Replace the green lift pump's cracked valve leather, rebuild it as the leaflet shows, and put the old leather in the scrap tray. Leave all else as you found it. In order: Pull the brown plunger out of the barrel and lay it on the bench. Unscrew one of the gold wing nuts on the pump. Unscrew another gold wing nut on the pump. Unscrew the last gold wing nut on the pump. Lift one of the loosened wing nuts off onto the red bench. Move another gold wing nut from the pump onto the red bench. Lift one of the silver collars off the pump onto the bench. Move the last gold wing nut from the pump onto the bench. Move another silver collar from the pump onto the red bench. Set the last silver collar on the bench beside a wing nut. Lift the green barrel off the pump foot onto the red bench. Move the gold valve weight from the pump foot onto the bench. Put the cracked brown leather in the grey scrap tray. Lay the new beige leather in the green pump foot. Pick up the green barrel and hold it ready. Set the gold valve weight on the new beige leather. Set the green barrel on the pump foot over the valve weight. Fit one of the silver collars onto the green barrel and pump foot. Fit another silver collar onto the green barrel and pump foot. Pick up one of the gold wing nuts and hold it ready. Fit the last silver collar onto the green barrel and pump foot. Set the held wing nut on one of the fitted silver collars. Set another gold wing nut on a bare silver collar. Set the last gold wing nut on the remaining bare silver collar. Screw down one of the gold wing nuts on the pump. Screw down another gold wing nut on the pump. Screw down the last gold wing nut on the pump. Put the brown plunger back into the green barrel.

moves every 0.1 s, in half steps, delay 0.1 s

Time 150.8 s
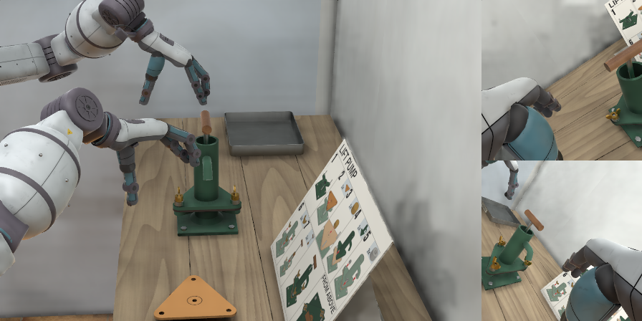C526 R464683598525596513575473560119t521486652i530630654m506630654e394672471 L465681707500600500400500491119t522514652i530370654m506370654e375683784

R470516489492506521500
R474512489492504516500
R479510492495504515500
R483508494496504512500
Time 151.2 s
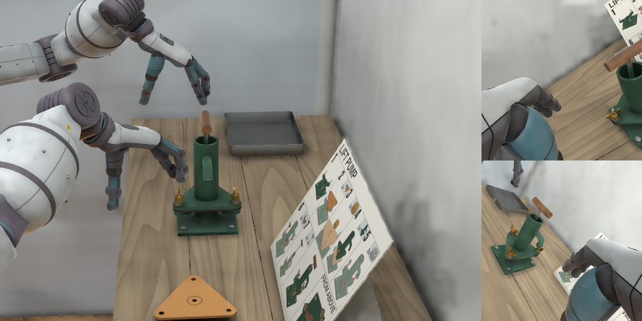C526 R457687595512599507581487558119t521486652i530630654m506630654e395670471 L465681707500600500400500491119t522514652i530370654m506370654e375683784

R488504496496502507500e501490498
hold
R498500499
hold
